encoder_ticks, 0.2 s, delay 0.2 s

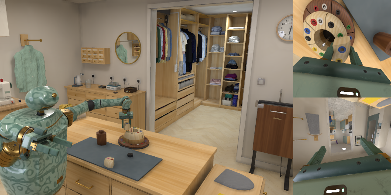R joints 53 140 -21 144 81 -22 58, 401 -354 1296, 96 6 -29, -12 97 -21, 110. L joints 87 90 -75 77 -129 115 -127, 373 648 1006, 0 0 -100, -97 -24 0, 45. Torso joints 314. Base. Camera 829 -1056 1671, -16 96 -23, 99 17 1
2650,3642,1809,3682,2967,1798,2710,110,3041,3072,1193,2919,583,3356,598,45,314,0,0,2048

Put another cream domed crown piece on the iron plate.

2650,3642,1808,3682,2967,1798,2710,110,3029,3073,1189,2887,591,3335,556,34,314,0,0,2048
